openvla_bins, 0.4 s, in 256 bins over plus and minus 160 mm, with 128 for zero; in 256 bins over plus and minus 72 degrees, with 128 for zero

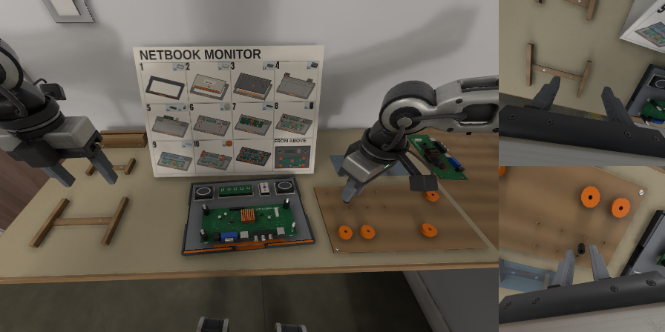R 227 58 439, 0 68 73, -85 39 -36, 26. L -305 23 376, 0 68 73, 100 -6 6, 70. Base. Head 4 47. Camera 1255, 0 -68 -73

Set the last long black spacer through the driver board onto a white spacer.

128 136 137 128 128 128 60 128 128 128 128 128 128 163 128 128 128 128 128
